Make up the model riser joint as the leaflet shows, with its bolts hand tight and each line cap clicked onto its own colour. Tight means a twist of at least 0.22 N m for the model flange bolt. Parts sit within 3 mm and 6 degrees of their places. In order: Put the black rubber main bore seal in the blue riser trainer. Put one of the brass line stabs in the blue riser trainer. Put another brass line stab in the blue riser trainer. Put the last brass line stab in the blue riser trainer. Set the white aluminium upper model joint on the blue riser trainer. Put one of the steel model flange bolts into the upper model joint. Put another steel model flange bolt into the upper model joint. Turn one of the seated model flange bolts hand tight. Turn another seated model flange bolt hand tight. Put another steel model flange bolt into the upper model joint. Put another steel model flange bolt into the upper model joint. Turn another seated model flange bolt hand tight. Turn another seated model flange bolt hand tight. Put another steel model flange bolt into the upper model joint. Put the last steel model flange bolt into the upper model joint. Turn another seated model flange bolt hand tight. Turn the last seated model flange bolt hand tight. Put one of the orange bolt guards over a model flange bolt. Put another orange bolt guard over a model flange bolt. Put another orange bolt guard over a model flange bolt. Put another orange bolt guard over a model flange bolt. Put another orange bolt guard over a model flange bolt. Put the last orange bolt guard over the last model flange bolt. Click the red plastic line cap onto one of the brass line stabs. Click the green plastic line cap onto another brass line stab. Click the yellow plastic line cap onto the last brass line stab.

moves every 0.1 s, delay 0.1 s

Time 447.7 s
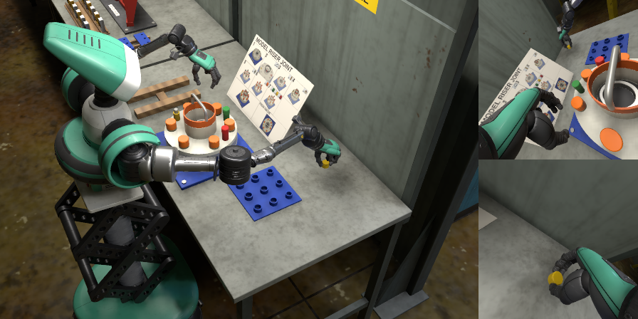C544 R578829586501600500593499537020t515530624i523564625m507564625r491541557l479540552e497767518 L467795661500600500403500523041t515481624i524426626m507425626r490459565l478460559e376792684

R454462516500487501500t501526491i498487496m499487495 L476494529500506500500r500500501
R451467518500486501500t502527490r499502499 L477495528500507500500l501501501
R449472520500486501500m500486494 L480498524500506501500
R448474520500485501500 L484500519500505501500
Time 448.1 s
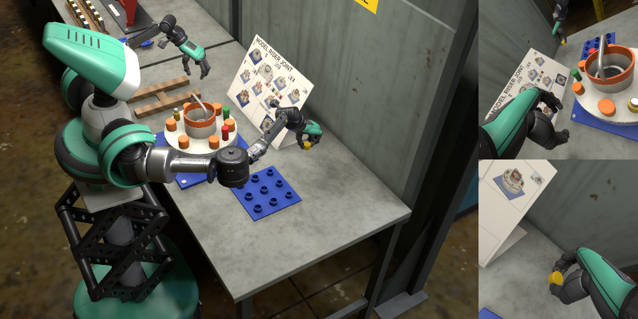C544 R559814593501600500584499554019t515531624i523565625m506564625r490542556l478542551e496758507 L457793673500600500405500532041t515481624i524426626m507425626r490460566l479461560e364788685

R447476520499485501500e497488492 L490502512
R446477520499485501500t502525490m499487494e497487495 L494503507
R445478521500485502500e498490498 L498503503
R445477521500485502500e499491502
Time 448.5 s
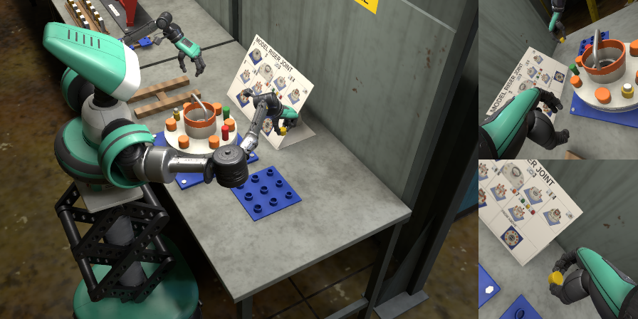C544 R536804601501600500571499571019t515531624i523565625m506564625r490543556l478542551e494753503 L453794678500600500407500536041t515481624i524426626m507425626r490460566l479461560e359786685

R445478520500485501500e499490503
R446478521500484501500e500489508
R445478521500484501500e500490511 L499499500500501500500
R445478521500485501500e500489514
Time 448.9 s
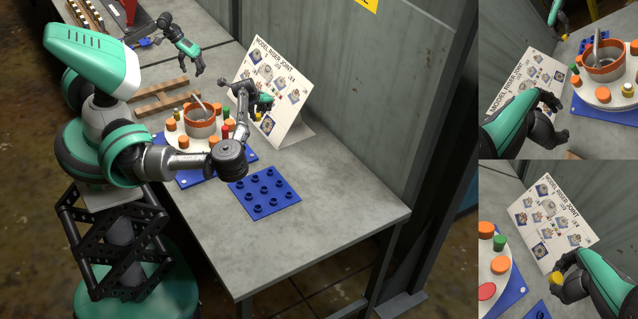C544 R514794610500600500554500584019t515531624i523565625m506564625r490543556l478542551e494749504 L453794678499600500407499536041t515481624i524426626m507425626r490460566l479461560e359786685

R446477521500485501500e500488516 L500500500500500500500
R446478520500485501500e499487520
R446478520500485501500
R446479520500485500500
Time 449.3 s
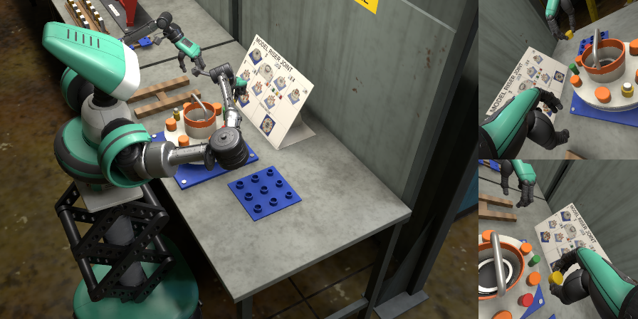C544 R490785618500600500534500594019t515531624i523565625m506564625r490543556l478542551e494744511 L453795678499600500407499536041t515481624i524426626m507425626r490460566l479461560e359786685

R446477521500485500500t501524491
R445481521500485501500e496488530
R444486521500484501500e494488532
R444493521500484500500e493490533
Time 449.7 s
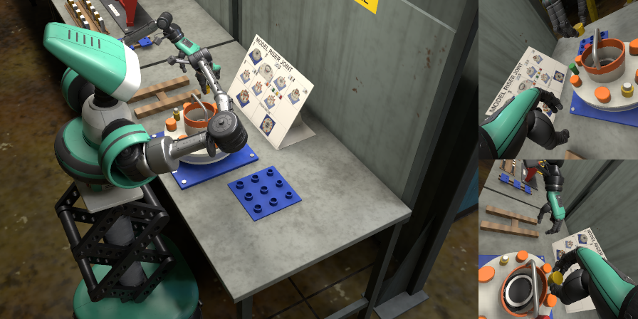C544 R467776627500600500512500599019t515531624i523565625m506564625r490543556l478542551e492739522 L453794678499600500407499536041t515481624i524426626m507425626r490460566l479461560e359787685

R446507520500485500500
R450521519500486501500 L500499500
R460538514500489501500
R472547509501492501500e500516520
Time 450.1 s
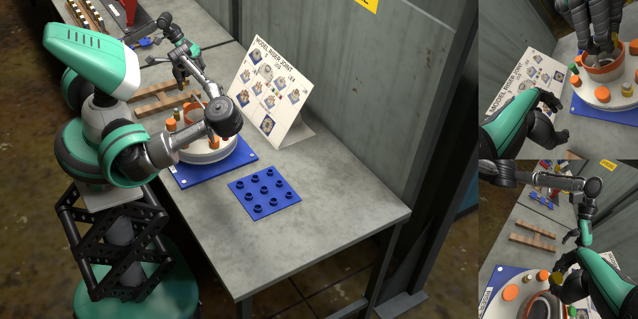C544 R445782636500600499490501600019t515531624i523565625m506564625r490543556l478542551e490737537 L453794678499600500407499536041t515481624i524426626m507425626r490460566l479461560e359787685

R484546505e502516512
R493539502501498500500e503514508
R498527500e501509503
R498516499
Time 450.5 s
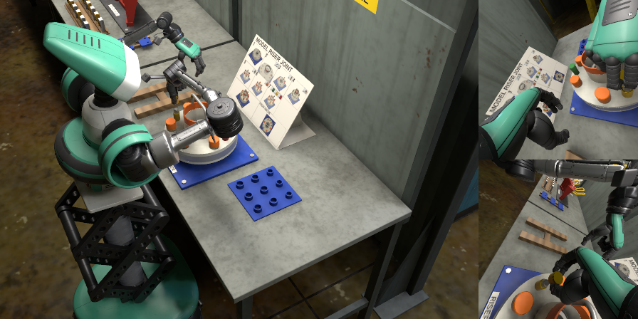C544 R439800638500600500485500599019t515531624i523565625m506564625r490543556l478542551e490744544 L453794678499600500407499536041t515481624i524426626m507425626r490460566l479461560e359787685

R499507500
R500502500
hold
hold
hold
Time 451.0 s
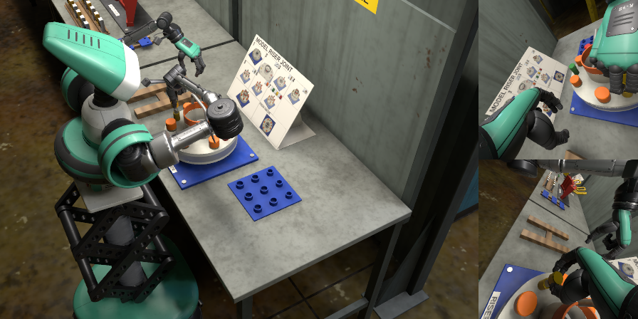C544 R439803638500600500485500599019t515531624i523565625m506564625r490543556l478542551e490745544 L453794678499600500407499536041t515481624i524426626m507425626r490460566l479461560e359786685

R500501500
R501503500
R501505499t500524491
R501505499
R501505499
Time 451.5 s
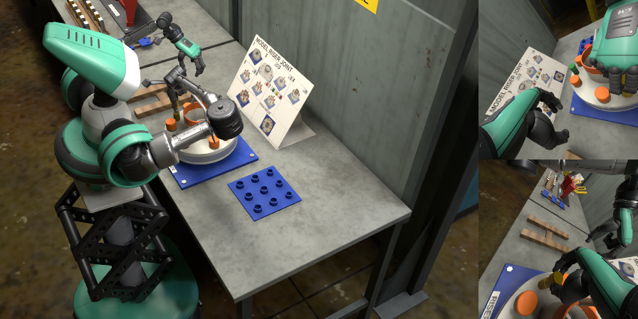C544 R439804638500600500485500599019t514531624i523564625m506564625r490543556l478542551e490746544 L453794678499600500407499536041t515481624i524426626m507425626r490460566l479461560e359786685

R501505499
R500505500
R499506500
R500506500
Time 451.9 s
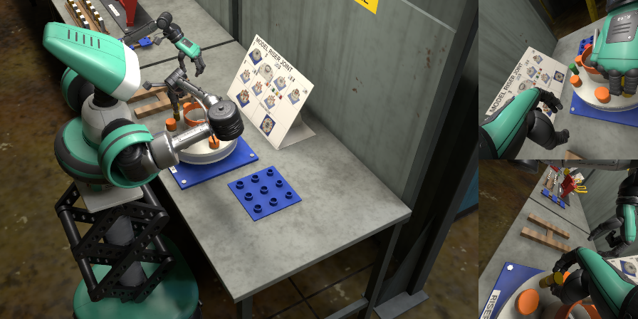C544 R440806638500600500485500599019t513531624i523564625m506565625r490543556l478542551e491747544 L453794678499600500407499536041t515481624i524426626m507425626r490460566l479461560e359786685

R500506500
R500505500
R500505500
R500506500
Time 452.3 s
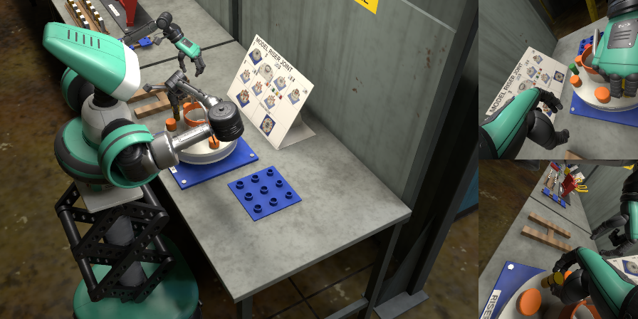C544 R440809638500600500485500599019t513531624i523564625m506564625r490543556l478542551e491748545 L453794678499600500407499536041t515481624i524426626m507425626r490460566l479461560e359786685

R500506500t503523492
R500506500
R500509500t503525491i499488496
R500510500
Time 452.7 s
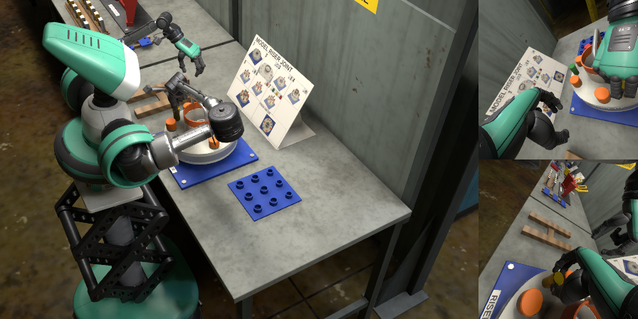C544 R440810638500600501485500599019t513530624i523564625m506564624r490543556l478542551e491749545 L453794678499600500407499536041t515481624i524426626m507425626r490460566l479461560e359786685

R500500501500500500500
R500500500499500500500t505528489
hold
hold
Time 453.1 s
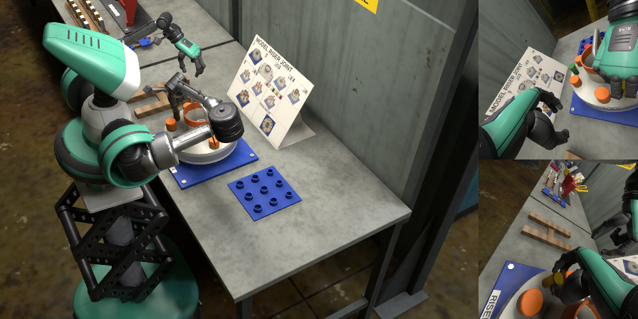C544 R440810638500600500485500599019t513530624i524563625m506564624r490543556l478542551e491749545 L453794678499600500407499536041t515481624i524426626m507425626r490460566l479461560e359786685

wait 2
R500500500t503522492i498490497m500490496
Rt501509498i499496499m500496499
R500499500t500499500i500501500m500501500
R500498500t500499500i500501500m500501500
R500494500t500499500i500502500m500502500
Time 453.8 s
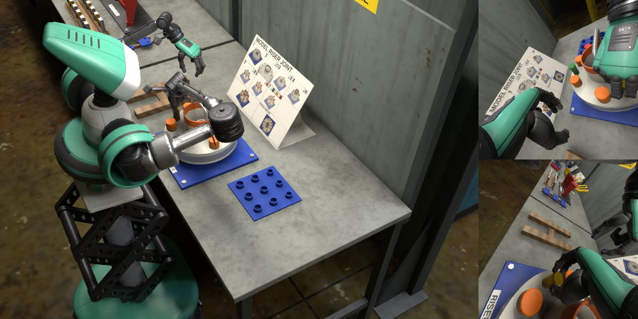C544 R440810638500600500485500599022t514528624i524565625m506565625r490543556l478542551e491749545 L453794678499600500407499536041t515481624i524426626m507425626r490460566l479461560e359786685

R500487500t500499500i500502500m500502500
R502472499t500495500i500505500m500505500r500500501l500500501
R505459497t501491500i500508500m500508500r500500503l500499504
R511451492t501492500r500499503l500499503e500482483
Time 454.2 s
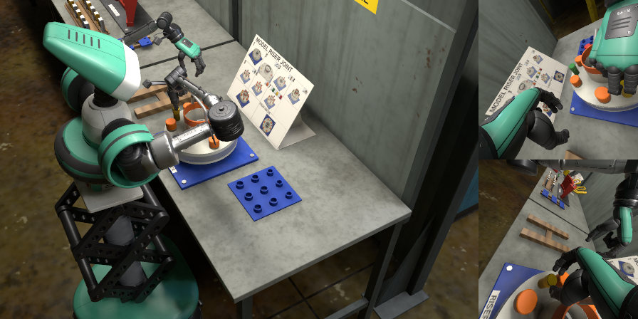C544 R440802637500600500485500599029t513525624i524568625m506569625r490542556l478542551e491747544 L453794678499600500407499536041t515481624i524426626m507425626r490460566l479461560e359786685

R519450486t501496500r500498506l501498505e502483475
R529455478i500502500r500499504l500499503e505491467
R537464472499500501500r500500504l500500503e506498463
R543474468r500500502l500500502e506502457
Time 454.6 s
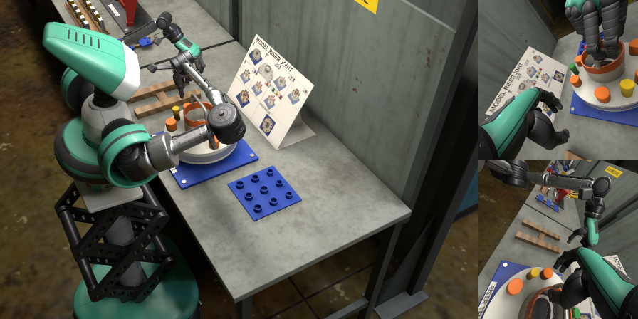C544 R449782630500600501485499599041t514519624i524574625m506575625r490541562l478540556e492741534 L453794678499600500407500536041t515481624i524426626m507425626r490460566l479461560e359787685

R546482466499500500500r500500502
R547489464r500500502l501500501
R548494464r500500502l501500501
R548498463
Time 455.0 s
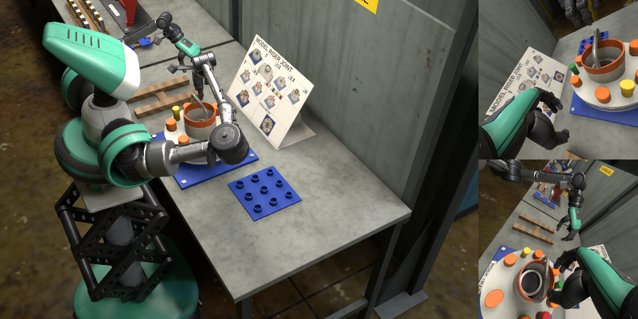C544 R468775616500600501485499599041t514519624i524575625m506575625r490541565l478540558e494743515 L453794678499600500407500536041t515481624i524426626m507425626r490460566l479461560e359786685

R548500463r500499501
R548501463l500500501e494511466
R547502465e493508472
R540503470499500500500e494508479
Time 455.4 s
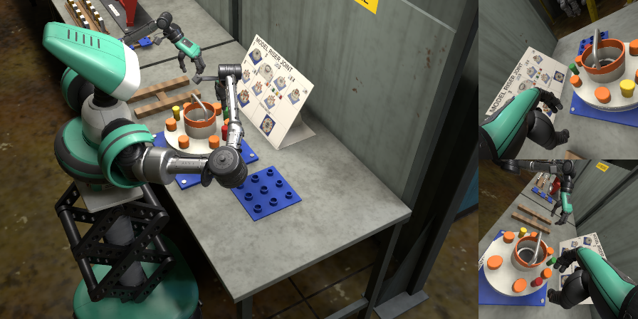C544 R489775600500600501485499599041t514519624i524575625m506575625r490540566l479539559e493750499 L453794678499600500407500536041t515481624i524426626m507425626r490460566l479461560e359786685

R531505476e495506484
R520505485499500500500e497505491
R511505492e499504496
R504503496
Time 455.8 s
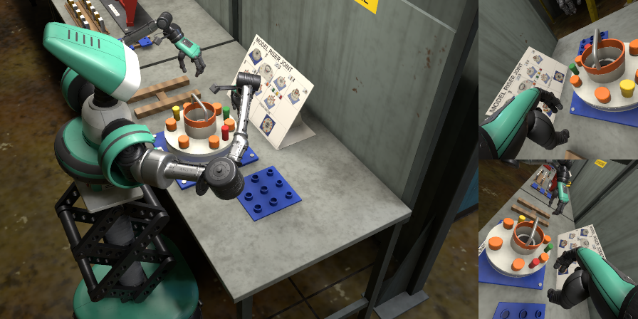C544 R500777592499600500484500599041t514519624i524575625m506575625r490540566l478540560e490753491 L453794678499600500407499536041t515481624i524426626m507425626r490460566l479461560e359786685

hold
hold
hold
hold
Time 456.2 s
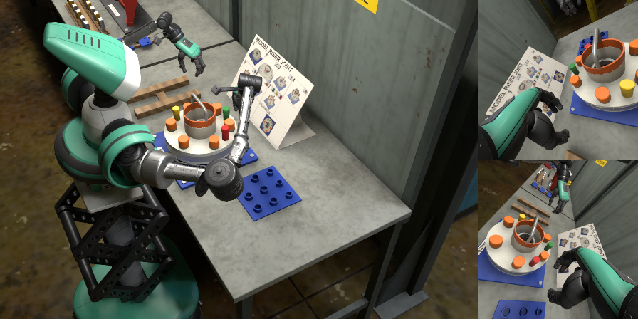C544 R501777591499600500485500599041t514519624i524575625m506575625r490540566l478540560e490754490 L453794678499600500407499536041t515481624i524426626m507425626r490460566l479461560e359787685

hold
hold
hold
hold
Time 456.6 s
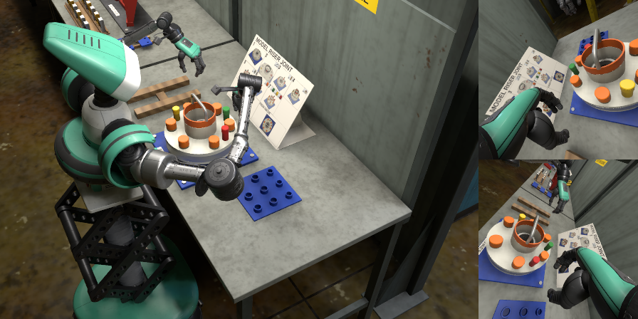C544 R501777591499600500485500599041t514519624i524575625m506575625r490540566l478540560e490754491 L453794678499600500407499536041t515481624i524426626m507425626r490460566l479461560e359787685

done
